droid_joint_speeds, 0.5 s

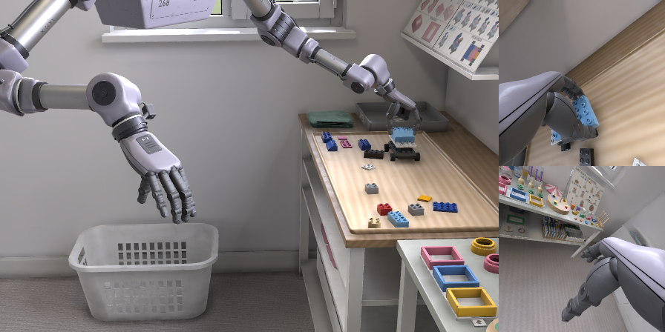R joints -24 51 126 27 -58 32, 397 -406 254, 0 0 -100, 100 0 0, 96, tips 15 -12 123, 26 105 124, 5 106 125, -16 106 122, -40 102 103. L joints -16 50 74 25 -35 49, 353 689 122, -1 0 -100, -74 -67 1, 57, tips 14 -11 124, 24 -83 125, 5 -83 125, -12 -42 56, -28 -40 52. Torso joints 735. Base. Camera 1211 -1199 732, -58 74 -34, 79 61 -1

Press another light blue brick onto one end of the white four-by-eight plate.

[0.00, 0.00, 0.00, 0.00, 0.00, 0.00, 0.00, 0.000, 0.000, 0.000, 0.000, 0.000, 0.000, 0.000, 0.000, 0.000, 0.000, 0.000, 0.000, 0.000, 0.000, 0.000, 0.24, 0.00, -0.42, 0.48, 0.17, -0.69, 0.56, 0.000, 0.000, 0.000, 0.000, 0.000, 0.000, 0.000, 0.000, 0.000, 0.000, 0.000, 0.000, 0.000, 0.000, 0.000, 0.000, 0.000, 0.000, 0.000]
